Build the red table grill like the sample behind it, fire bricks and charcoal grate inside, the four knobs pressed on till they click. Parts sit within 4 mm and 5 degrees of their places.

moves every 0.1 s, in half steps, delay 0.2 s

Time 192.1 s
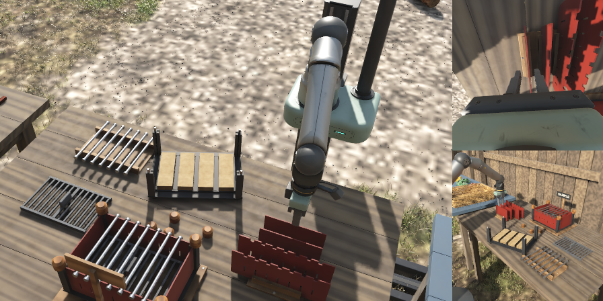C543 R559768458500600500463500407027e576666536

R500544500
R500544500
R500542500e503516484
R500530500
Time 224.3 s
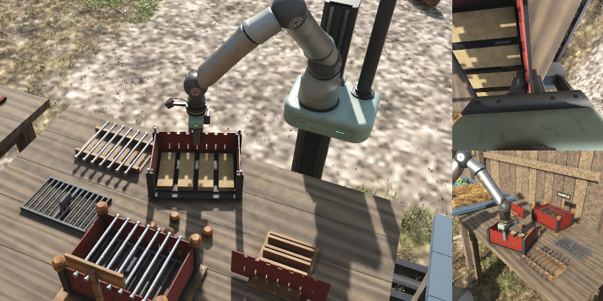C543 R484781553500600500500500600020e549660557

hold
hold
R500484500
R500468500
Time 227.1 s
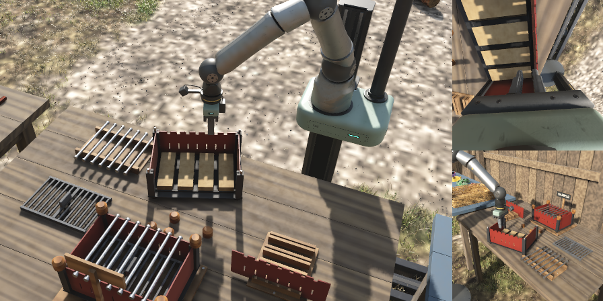C543 R497764545500600500501500600020e569653557

R537500406498508501500
R540502401498508501500
R540502401498508501500
R539502399500508500500
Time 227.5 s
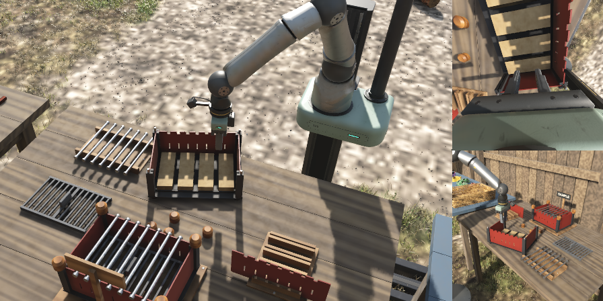C543 R504763527500600499507501600032e575654552

R539502399500508500500
R540502401498510501500
R540502401498510501500
R538502402498508501500
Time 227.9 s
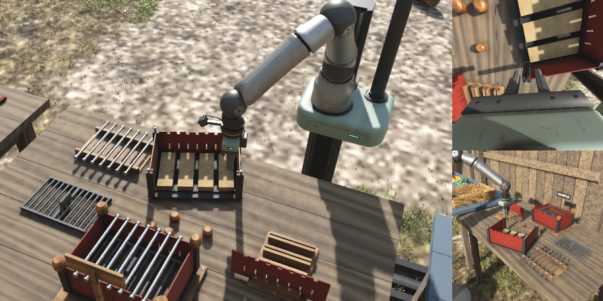C543 R513764505500600499513501599032e581657543

R538504402498508501500
R540504401498508501500
R540504401497508499500
R540504401498508501500
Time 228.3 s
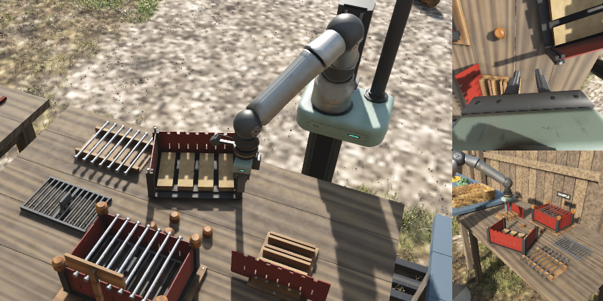C543 R522764483499600498520502598032e585663534

R538504402498510501500
R540504401498510501500e515554455
R538504402498508501500e511560455
R540504401498508501500
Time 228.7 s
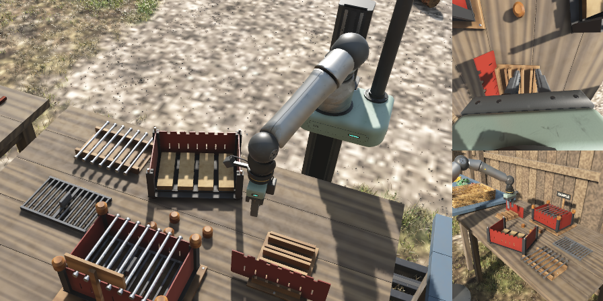C543 R530765461499600497527503596032e589673525

R538504402497508499500
R536506404497508499500
R533506414498508501500
R529506426498506501500
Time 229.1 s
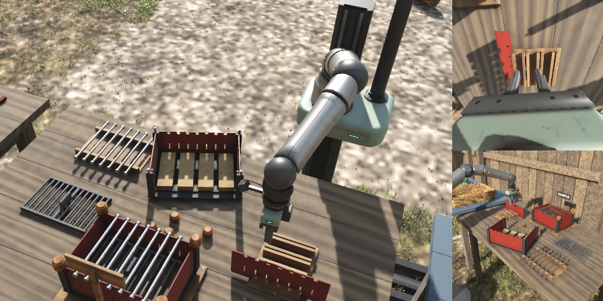C543 R539766440499600497533503594032e590687516

R521504447498504501500
R510506467
R507502481
R502500493499502498500
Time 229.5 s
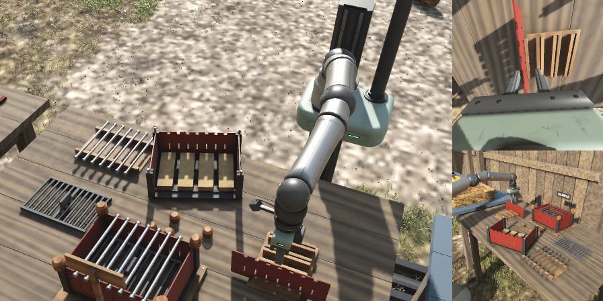C543 R545767426498600497537504593032e584704510

hold
R500500500500500500500
hold
hold
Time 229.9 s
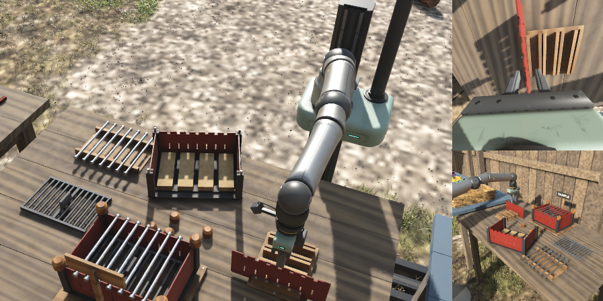C543 R545768424499600496537504593032e582709509

R498514501
R497530499
R499542498
R499544498
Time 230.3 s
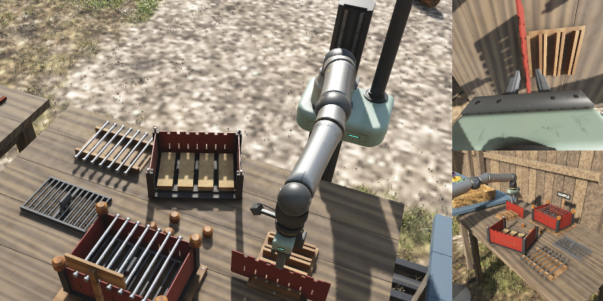C543 R545770424499600496537504593032e582709509

R499544498500498500500
R499540498
R500532500
R500522500
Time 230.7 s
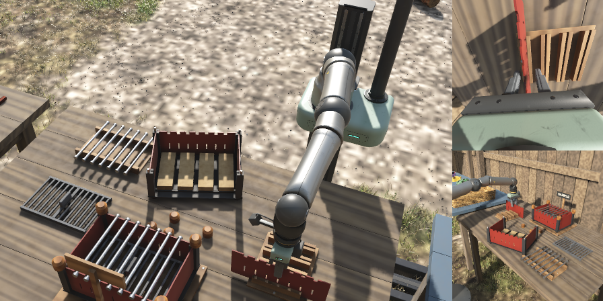C543 R545779424499600497537504593032e582713508

hold
hold
R500500500500500500468
hold
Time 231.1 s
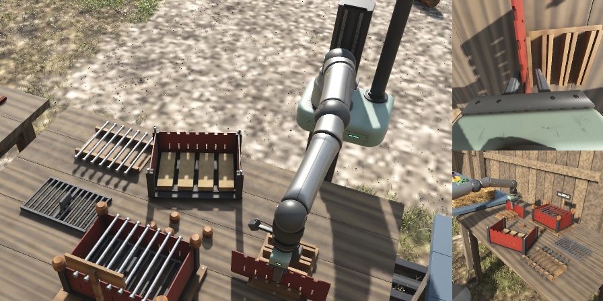C543 R545783424499600497537504593032e582715508

hold
R500500500
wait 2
R500478500
R498456501
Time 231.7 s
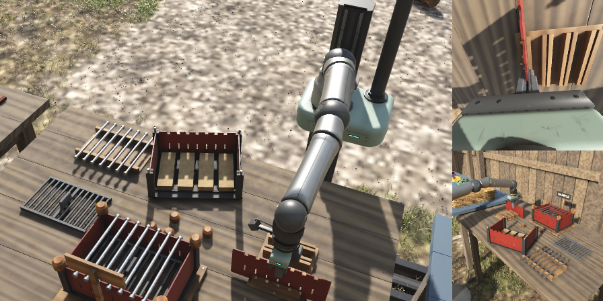C543 R545783424499600496537504593003e582716508

R496434508
R488426516500498500500
R470430539500494500500
R451442564500492500500
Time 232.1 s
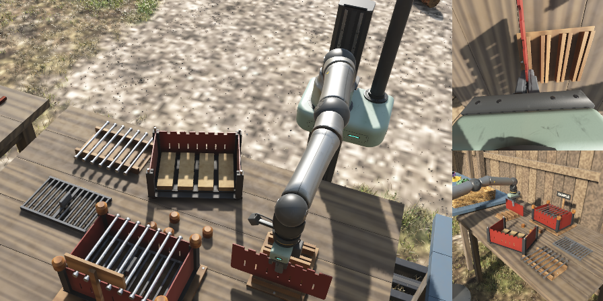C543 R544776424499600497537503593003e582712509

R444450581500490500500
R441458584503490501500e508422531
R439464585503490501500
R438468583502490499500
